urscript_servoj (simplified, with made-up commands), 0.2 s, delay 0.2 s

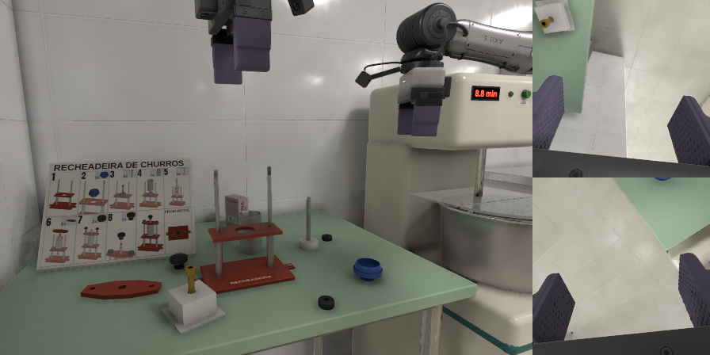R joints 92 28 -81 109 -87 97 20, 465 -66 1171, 2 3 -100, 88 -48 1, 94. L joints 141 60 -125 125 115 -86 149, 388 291 1250, 0 -1 -100, -100 -5 0, 94. Torso joints 423. Base. Camera 0 387 1174, 94 -31 -15, -32 -95 -1
right: servoj([1.5987, 0.4906, -1.4197, 1.9008, -1.5143, 1.6876, 0.3488])
right: rq_move(0)
left: servoj([2.4583, 1.0514, -2.1812, 2.1743, 2.0087, -1.4986, 2.5944])
left: rq_move(0)
set_torso([0.423])
set_base([0.000, 0.000, 0.0000])

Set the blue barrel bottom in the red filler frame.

right: servoj([1.5990, 0.4903, -1.4196, 1.8983, -1.5142, 1.6880, 0.3470])
left: servoj([2.4577, 1.0505, -2.1809, 2.1723, 2.0089, -1.4987, 2.5934])
set_base([0.086, 0.000, -0.0023])
